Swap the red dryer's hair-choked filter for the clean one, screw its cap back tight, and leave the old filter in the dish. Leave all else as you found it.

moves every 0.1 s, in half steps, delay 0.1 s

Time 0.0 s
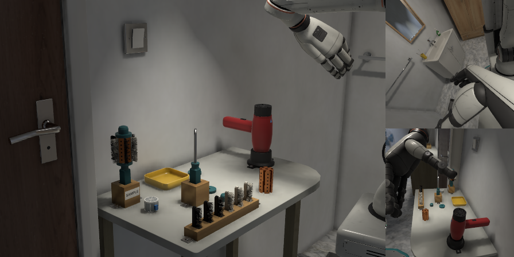C515 R608536635522544587581541459136t521485675i530648677m506649678r482650673l460647646e649502534

hold
Ri499500500m500498500
Ri497500500m500473498r500485502l500497502
Ri494500500m501437479r501441491l502469509
Ri493500499m502422446r502416458l509424494
Rm503443439r503428424l511413455
Rm502476455r501466433l506444432
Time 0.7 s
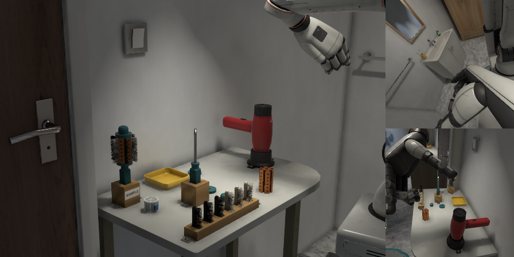C515 R608536635522544587581541459100t521484675i523644678m507567629r484563632l468571640e649502534

Rm501495482r501493464l502483451
Rm500498491r501500491l501500480
Rm500500494r501500497l501502494
R500494500m500500495
R500480500l500501496e500482500
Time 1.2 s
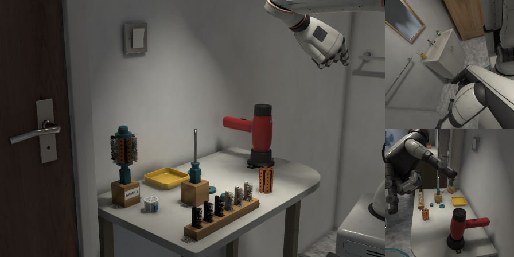C515 R608535635522544587581541459097t521484675i522643678m508562606r486557594l470555587e649502534

R502464500e500464500
R502452500e500456500
R502452500e500458500
R500454502e500458500
R500462502e500458500
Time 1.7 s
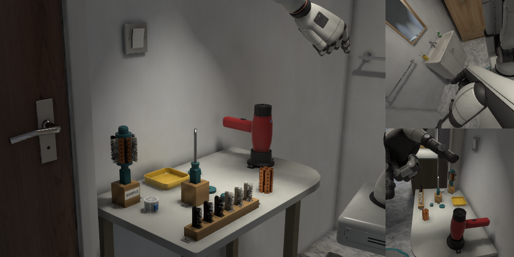C515 R608523635522544587581541459097t521484675i522643678m508562606r486557594l470555585e649491534

R500480500e500466500
hold
hold
hold
hold
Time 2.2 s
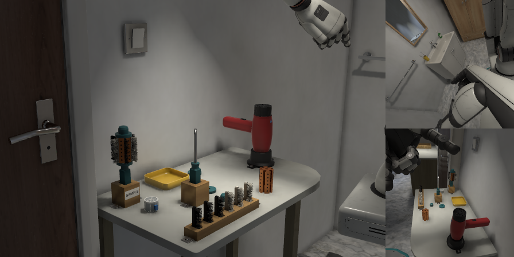C515 R608521635522544587581541459097t521484675i522643678m508562606r486557594l470555585e649486534

Ri499501500
R496502501498502502500t500506501i499496500
R488508502495504505500t500511501i500490500
R468524505486508513500t500514501i500488500
R449540509477512520500t500513500i500489500
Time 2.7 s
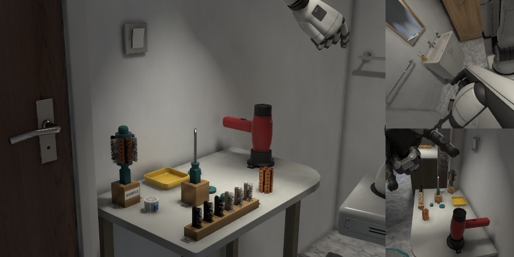C515 R605524635522550584578543454082t522495677i522633678m508562606r486557594l470555585e645486537

R433552511470516527500t500512500i500488500
R423560513467520532500t500513500i500488500
R419564514465520532500t500513500i500489500
R421566515463520533500t500512500i500490500
R425566515463520533500t500510500i500495500
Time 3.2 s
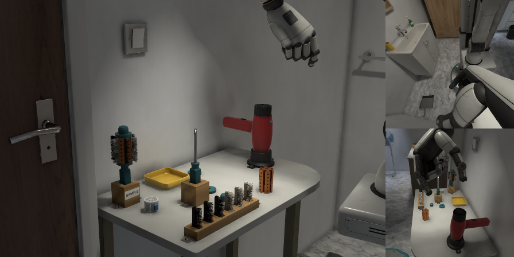C515 R584542637519579559554541427053t522515677i521616678m508562606r486557594l470555585e626488554

R426568517463520535500t500503500i500496500
R428572516463522535500t500503500
R434574515463522533500i500496500m500500499
R443570514464518528500t500510499i501488499m500500496r500501497l501501497
R459558511469514523500t500502500i500498500m501500500r500501500l501500500
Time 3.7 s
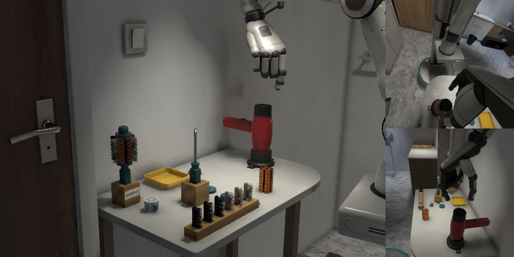C515 R563562639504597524527522406043t522521676i522609678m509562604r486557593l470555584e613498574

R477540508479510518500t500499500i500503500m500500501
R490518504490506510500r500500502
R498504500
R500500498
hold
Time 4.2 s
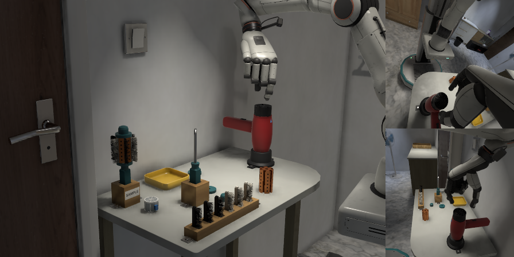C515 R559568639498599513520514403045t522521676i522612678m509562605r486557594l470555585e611501580

hold
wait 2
R504498497
hold
R502496498500500502500
hold
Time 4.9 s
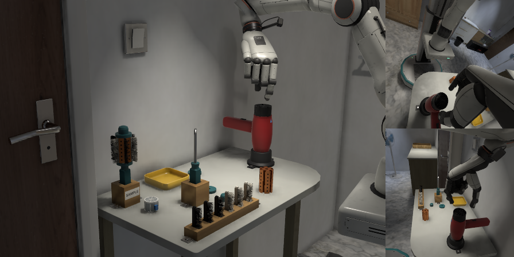C515 R560568639498599514521514403045t522521676i522612678m509562605r486557594l470555585e611501580

hold
R504510497
R506524497t500501500i500499500
R506538497
R506544497
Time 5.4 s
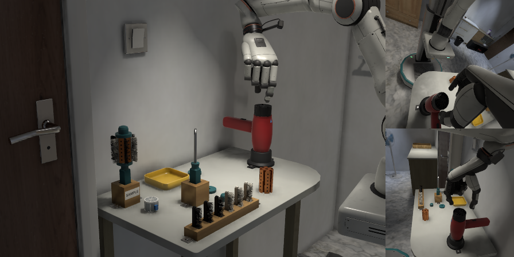C515 R560572639497599514521514403045t522521676i522611678m509562605r486557594l470555585e612501580

R506544497
R504538497t500503500i500497500
R502524500t500505500i500495500
R502512500t500505500
Rt500505500i500495500
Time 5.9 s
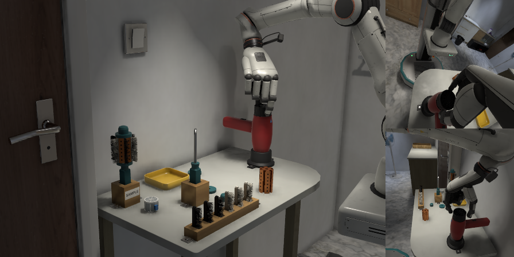C515 R560582639497599514520514403039t522525676i522608678m509562605r486557594l470555585e611501580

Rt500504500i500495500
Rt499504500i499495500
Rt499500500i500499500
Rt501514498i502485497m500500498r500500498l500501498
Rt503530493i504471492m500500495r500500496l501500496
R502500498500496500500t504541488i505460487r500500496l501500496
R504498499500476500500m500500495r500500496l501501496
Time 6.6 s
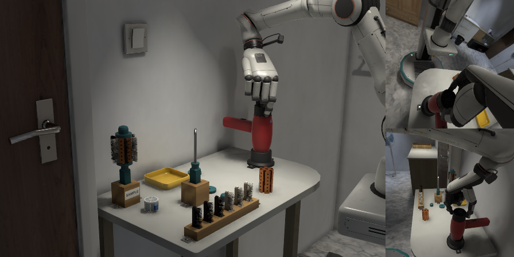C515 R560582639497599514521514403031t522530676i522602678m509562602r486557591l470556582e611501580

R506498499500454500500t503541488i505461488m500500496r500500496l501501496
R506498499500426500500m500500496r500500496
R506498501502404500500m500500496r500501496l500501497
R506498501502394498500m500500496r500501496l500501497
R505498503502392498500m500500496r500501496l500501497
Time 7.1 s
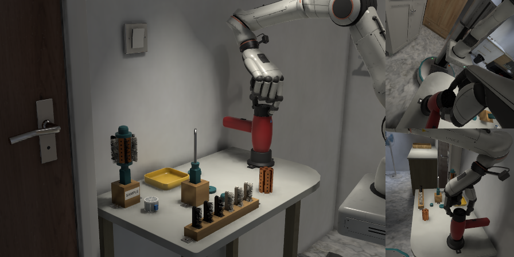C515 R561582639488599509575515435031t521530676i523602678m509562595r486557585l470557577e609500575

R503498504500392500500m500500496r499501496l500501497
R503498504500390500500
R501498504502392500500m500501497r499502498l500501498
R501498504502392502500
R501498504500392502500
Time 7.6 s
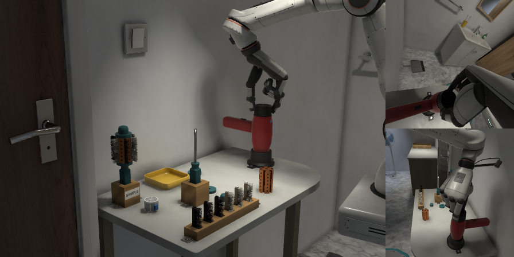C515 R561582640487599494594514533031t521530676i524602678m509563590r486559581l469559573e617491560

R498498502500390502500t505541487m500501499r500502499l500501499
R498498502501392504500
R498498500501392504500
R498498500501406504500
R498498498499420506500t505541488
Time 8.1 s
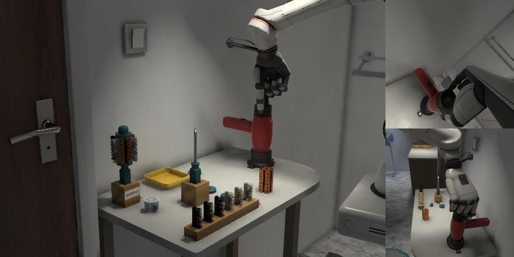C515 R561582640500599486519514597032t522530676i524602678m509564589r486561580l469560572e633487547

R498498498499428506500
R498498498499436504500
R498498498499444504500
R498498498497446505500
R498498498496448503500
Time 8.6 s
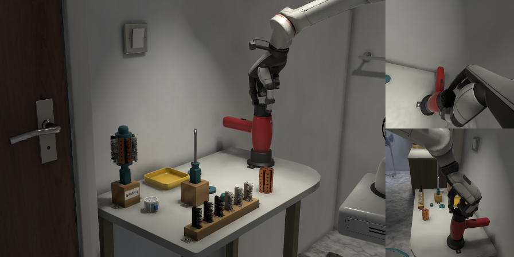C515 R561582640507599489456513589032t522530676i523602678m509564589r486561580l469560572e638486544

R498498498496448503500
R499498496496446503500
R499498496498446500500
R499498496498444500500
R499498496496442501500
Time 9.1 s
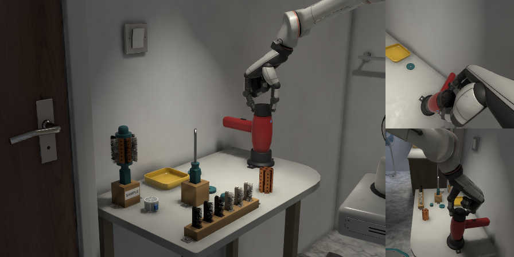C515 R560582640512599494418513556032t522530676i523602678m509564589r486561580l469560572e636486547

R499498496496440499500
R499498496498438498500t504533491i502468491
R501498496498444500500t502513498i501488498
R501498496498454498500t500499500i501500500
R502498498498474498500i502501500
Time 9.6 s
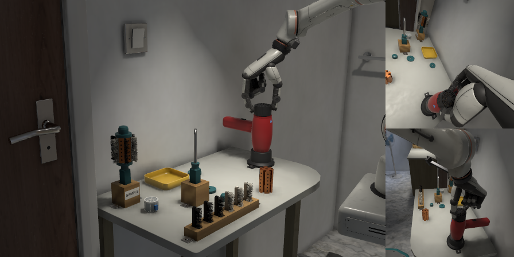C515 R560582640513599500401513504033t522529677i522603678m509564589r486561580l469560572e632488557

R502500498498492498500t500499500i501501500
Rt500499500i500502500
Rt500495500i500505500m500499502r500499501l500499501
Rt500494500i499507500m500499508r500499502l501498505
Rt500496500i499505500m500497511r500497509l501497507
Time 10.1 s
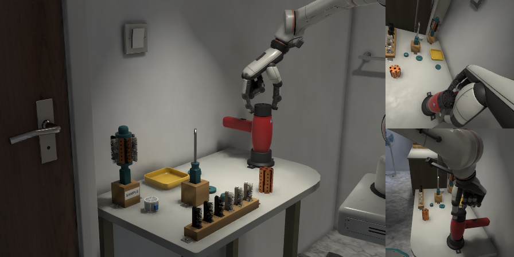C515 R560582639514599501401514496039t522525677i523608678m509563590r486560580l468559573e631488558

R500498500500512500500t500499500i499500500m500498511r500498506l502496506
R500496500500534500500t500501500i499498500m500500508r500499504l501498506
R500496498500550500500m500501505r500500503l501499505
R502498500502558500500m500501503l500501504
R502498502502562500500m500500502r500500503l501500503
